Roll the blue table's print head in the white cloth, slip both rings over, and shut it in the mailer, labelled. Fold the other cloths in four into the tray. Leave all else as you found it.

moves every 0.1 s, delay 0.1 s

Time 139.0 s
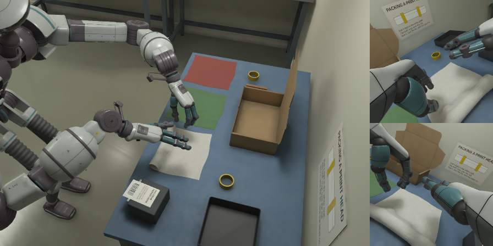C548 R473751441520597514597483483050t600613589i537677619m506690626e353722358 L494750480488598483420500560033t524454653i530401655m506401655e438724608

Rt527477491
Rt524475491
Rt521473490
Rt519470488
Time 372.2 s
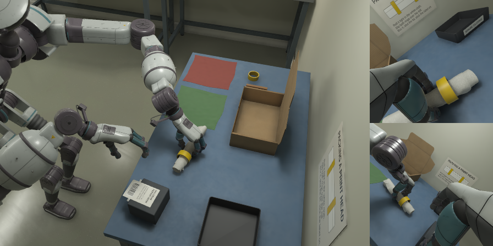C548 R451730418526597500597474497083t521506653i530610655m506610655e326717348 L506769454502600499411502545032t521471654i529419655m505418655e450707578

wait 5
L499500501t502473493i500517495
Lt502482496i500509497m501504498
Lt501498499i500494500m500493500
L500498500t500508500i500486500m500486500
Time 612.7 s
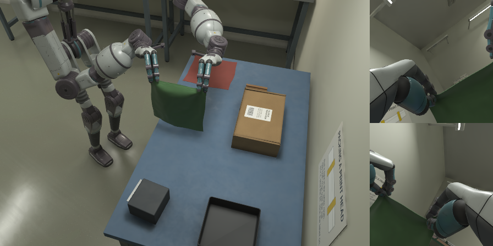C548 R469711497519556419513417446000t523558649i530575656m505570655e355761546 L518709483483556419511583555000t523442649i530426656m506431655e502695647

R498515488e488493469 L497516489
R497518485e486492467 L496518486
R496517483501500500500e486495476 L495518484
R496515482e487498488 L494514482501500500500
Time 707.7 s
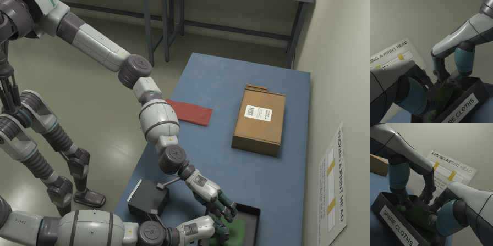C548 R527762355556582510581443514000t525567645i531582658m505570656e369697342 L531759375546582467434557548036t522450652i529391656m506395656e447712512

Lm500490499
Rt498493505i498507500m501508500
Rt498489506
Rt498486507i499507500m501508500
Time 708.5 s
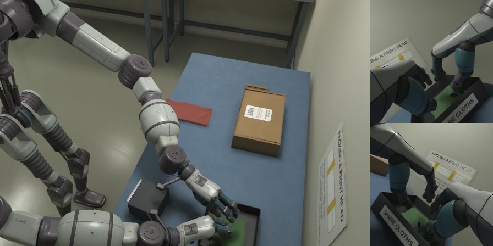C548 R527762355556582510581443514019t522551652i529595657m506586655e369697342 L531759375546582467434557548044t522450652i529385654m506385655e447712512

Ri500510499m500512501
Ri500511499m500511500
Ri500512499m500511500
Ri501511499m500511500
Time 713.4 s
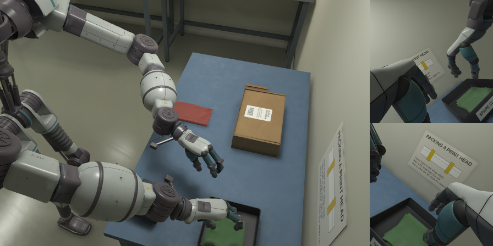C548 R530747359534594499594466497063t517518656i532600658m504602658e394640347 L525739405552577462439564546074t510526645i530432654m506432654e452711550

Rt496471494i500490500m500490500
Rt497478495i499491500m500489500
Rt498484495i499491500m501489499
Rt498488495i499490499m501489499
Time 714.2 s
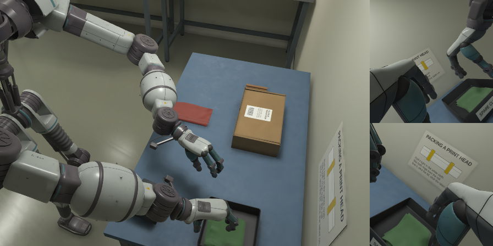C548 R530747359534594499594466497080t511474646i531574656m506575656e394640347 L525739405552577462439564546074t510526645i530432654m506432654e452711550

R498498504500500499500 L499500504
R496496509500499498500t500501501 L498499510e500498511
R494494516500499497500 L496497517499500499500e499498519
R491491524500499496500t500499500 L494496525
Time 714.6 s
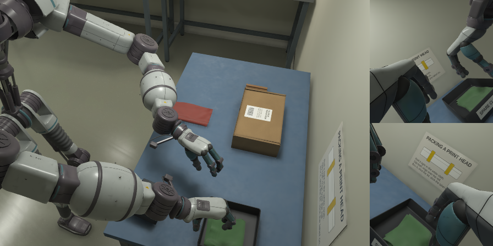C548 R529746361536593499593464497073t511475646i530568654m505568655e391640345 L525738407552577462439564546074t510526645i530432654m506432654e452710554

R488488532500499495500e484506488 L492495533499501499500
R485485538500498493500 L491494540498501499500
R484484541500498492500 L490494544498501498500
R483484543500498492500 L489496545499501498500e488498547
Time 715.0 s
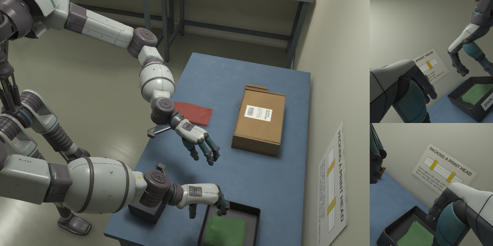C548 R524740374543590500590457499073t511475646i530568654m505568655e385643340 L522736421553575459441567545074t510526645i530432654m506432654e448710569

R483483544500498492500 L490493546499501498500e488493548
R483483544501497492500 L490493546498501498500e486492548
R483486544501497493500e494507496 L489494546
R483488544501498493500e499506499 L488496545499501499500
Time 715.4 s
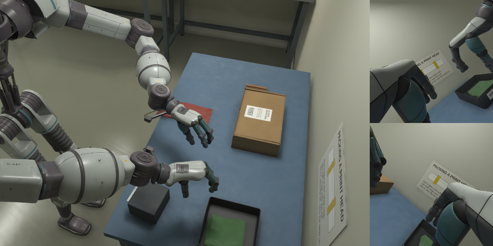C548 R518733391552585501585448501074t511474646i530568654m505568655e381646337 L517733439555572457443569544074t510526645i530432654m506432654e442708588

R484488545500498493500 L489495544499501498500
R483494545500498494500 L488498543499501499500
R483498546500498495500e508511505 L487500541499501499500
R483500546501499496500e512510507 L487499539499501499500
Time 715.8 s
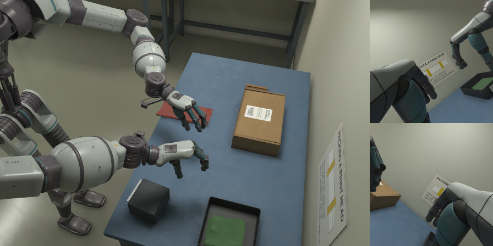C548 R511729409559580502580441503074t511474646i530568654m505568655e382649338 L512732457555571456445571544074t510526645i530432654m506432654e434705605

R483502546501499496500e514510510 L487502538499501499500
R482506546501499496500e516514511 L486503537
R483503547500498496500e517513513 L486501537499500499500
R482506547500499497500e519515514 L485503537499500499500
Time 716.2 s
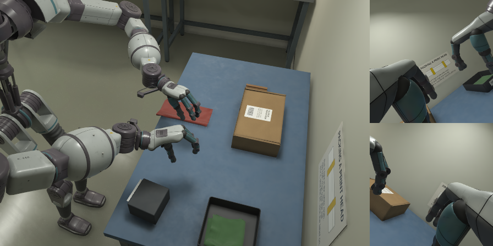C548 R505729428564577503576436504074t511474646i530568654m505568655e388654342 L507732472556569454447572544074t510526645i530432654m506432654e424701618

R483505546500499496500e520516516 L486503538
R483504546500499496500e521516518 L486502538499500499500
R483505546500499496500e521517520 L486503538499501499500
R483504547500499497500e522518522 L486502537499501499500
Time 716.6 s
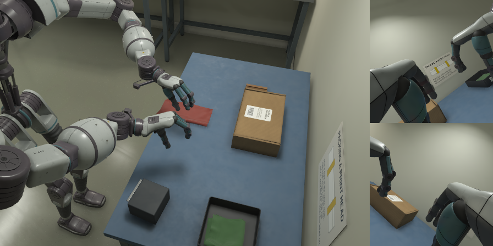C548 R498731446568574504573432505074t511474646i530568654m505568655e397660349 L501733487557568453448574543074t510526645i530432654m506432654e413696630

R482505547501499497500e522519524 L486503537
R482505546501499496500e522520525 L485504537499500499500
R482507545500499496500e522521527 L485505536
R482509544500499497500e521523528 L485507535
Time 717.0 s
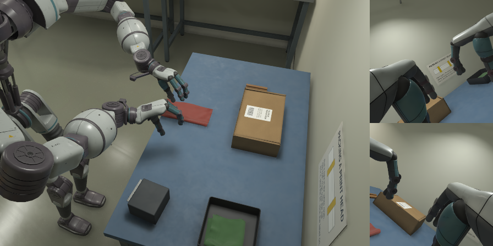C548 R491733465571570506570429505074t511474646i530568654m505568655e405668359 L495733501558566452449575542074t510526645i530432654m506432654e403688640

R482513543500499497500e520525530 L485510533
R481516541500499497500e518526531 L484513531499500499500
R480519540e516528532 L482517529
R480522539500499498500e513530533 L482520528
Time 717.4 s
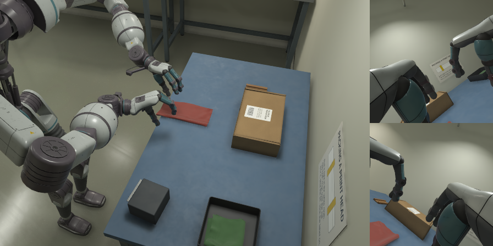C548 R483738482574567507567426506074t511474646i530568654m505568655e413678372 L488738514558565451450576542074t510526645i530432654m506432654e395679647

R480523539e511531534 L482521528
R479524538501499498500e510531534 L482521528
R480523537e508530534 L482520526500500500500
R481522535500500498500e500537530 L483520524
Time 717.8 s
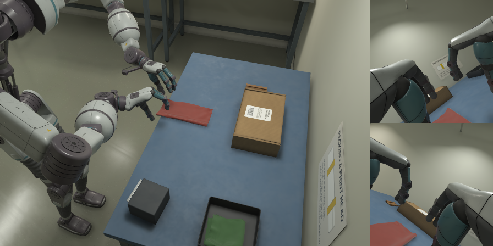C548 R475747497575566508565425507074t511474646i530568654m505568655e417691385 L481746525558565451450576542074t510526645i530432654m506432654e392672650

R484517530e491541522 L486516521
R486516524500500499500e486542515 L488514517500500500500
R490511517e487532509 L491509512
R494507511e490522505 L494507508
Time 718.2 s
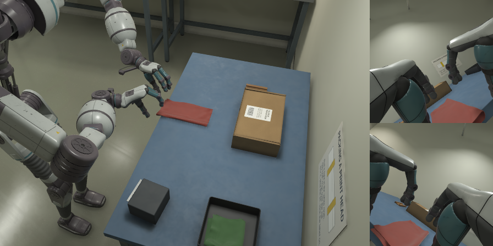C548 R469754509576565507564424507074t511474646i530568654m505568655e413706393 L475752533558564451451576541074t510526645i530432654m506432654e390669651

R497503506e494512502 L498503504
R499502502 L499502501500500500500
hold
L500500500
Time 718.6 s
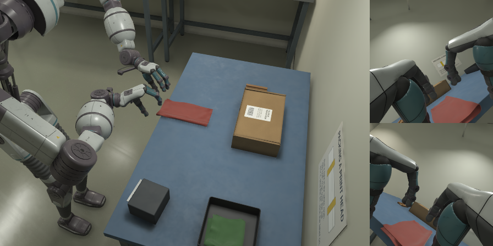C548 R468755511576564508564424507074t511474646i530568654m505568655e411709393 L474753535559564451451577541074t510526645i530432654m506432654e390668652

hold
hold
R500502500 L501502500
R501505501 L501505499
R502509501 L502509498
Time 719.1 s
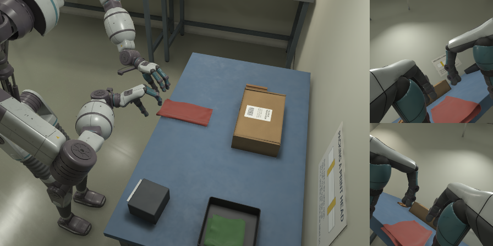C548 R468756511576564508564424507074t511474646i530568654m505568655e411710393 L474754535559564451451577541074t510526645i530432654m506432654e390669651

R503511502 L502512497
R503514502 L503515496
R503516503e492513503 L503517495
R503518502e486520501 L503518496
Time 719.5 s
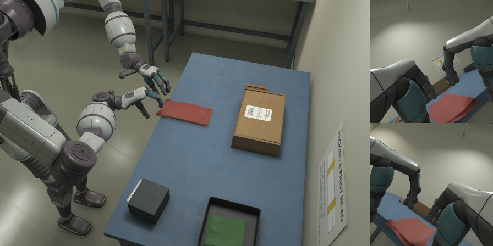C548 R469762512576564508564424507074t511474646i530568654m505568655e409713395 L475760533559564451451577541074t510526645i530432654m506432654e390676650

R503518502e487519501 L502518496
R503519501e491513502 L502519498
R503517501e496507503 L502518498
R502517500500499500500e497505503 L502517499
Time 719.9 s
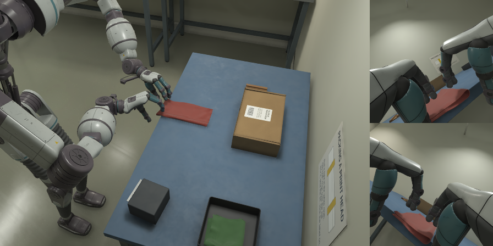C548 R470769512576564508564423507074t511474646i530568654m505568655e405719396 L476767532559564451451577541074t510526645i530432654m506432654e390683648

R501515500e497505502 L501515499
R501510499e498503502 L501510500
R500506500 L501507500
R500504500 L500504500
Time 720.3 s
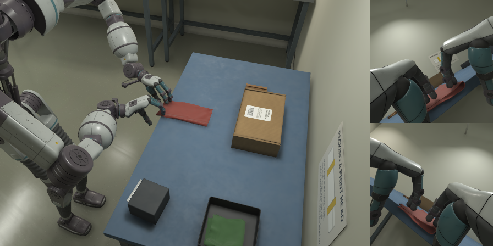C548 R471773512576564508564423507074t511474646i530568654m505568655e404720397 L477772532559564451451577541074t510526645i530432654m506432654e390687647

hold
hold
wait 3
R500501500 L500501500
R500502500 L500502500
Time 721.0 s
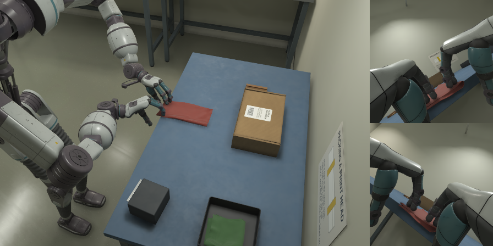C548 R470774512576564508564423507074t511474646i530568654m505568655e404721397 L477772532559564451451577541074t510526645i530432654m506432654e390687647

R500503500 L500503500
R500503500 L500503500
hold
hold
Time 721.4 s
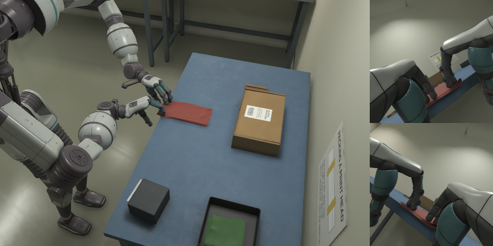C548 R470775512576564508564423507074t511474646i530569655m505569655e404721397 L477773532559564451451577541074t510526645i530432654m506431654e389688647

hold
R500502500
L500502500
L499502500
R499502501
L498502500
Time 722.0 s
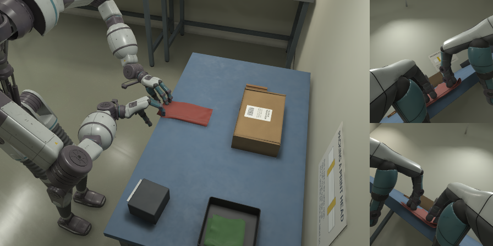C548 R470775512576564508564423507075t511474646i530569655m505570655e404721397 L476773532559564451451577541075t510526645i530431655m506430655e389688647

R498502501 L498501501
R498501501 L497501501
R498501501
L498501500
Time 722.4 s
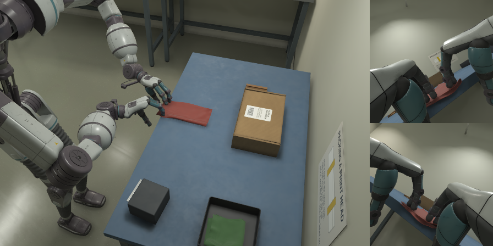C548 R469775513576564508564423507076t511474646i530569655m505570656e404722397 L476773532559564451451577541075t510526645i530431655m506430655e389687647

R499501500
hold
hold
hold
Rt502515506
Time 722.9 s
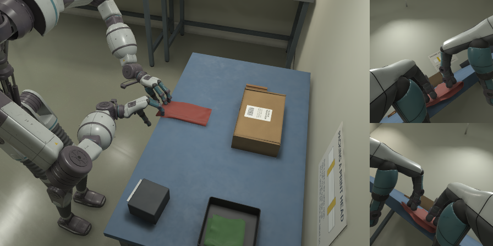C548 R469775513576564508564423507076t511474646i530569655m505570656e403722397 L475773532559564451451577541075t510526645i530431655m506430655e389687647

Rt503517506
Rt504525508
Rt503527506
Rt503528504
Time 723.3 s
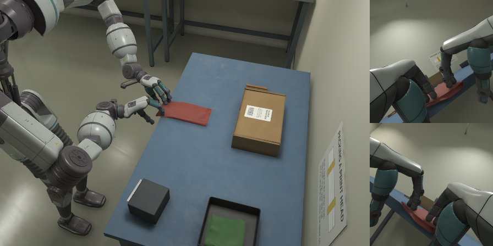C548 R469775513576564508564423507050t514500654i530569655m505570656e403722397 L475773532559564451451577541075t510526645i530431655m506430655e389687647

Rt504529502
Rt504529500
Rt505528498
Rt505528495
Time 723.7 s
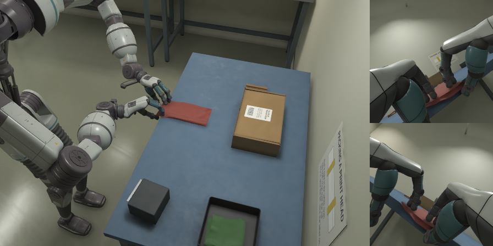C548 R469775513576564508564423507014t519536656i530569655m505570656e403722397 L475773532559564451451577541075t510526645i530431655m506430655e389687647

Rt505525493
Rt504520493
Rt503516493
Rt503514494
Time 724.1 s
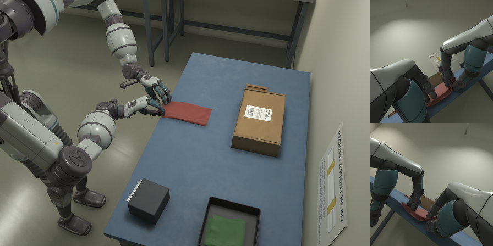C548 R469775513576564508564423507000t523554651i530573656m505571656e403722397 L475773532559564451451577541075t510526645i530431655m506430655e389687647

hold
Lt501490504
Lt503483506
Lt504479506
Lt504473506
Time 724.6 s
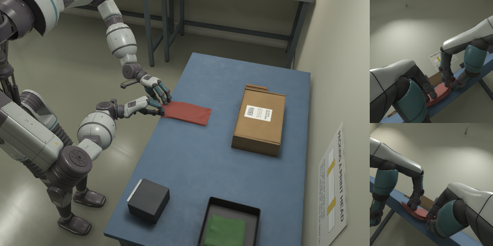C548 R469775513576564508564423507000t523555651i530574656m505571656e403722397 L475773532559564451451577541063t511514650i530431655m506430655e389687647

Lt503475505
Lt503473502
Lt504472500
Lt505472498
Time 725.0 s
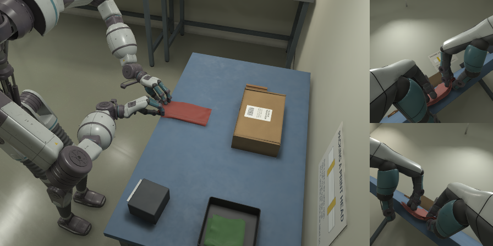C548 R469775513576564508564423507000t523555651i530574656m505572656e403722397 L475773532559564451451577541031t516482655i530431655m506430655e389687647

Lt505473496
Lt505473493
Lt505476493
L500502501t504481494
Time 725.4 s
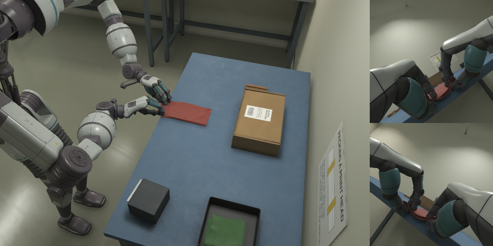C548 R469775513576564508564423507000t523555651i530574656m505572656e403722397 L475773532559564451451577541000t522450651i530430655m506430655e389687647

L500502501
hold
hold
Lt503488495
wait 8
R501498500 L500497500
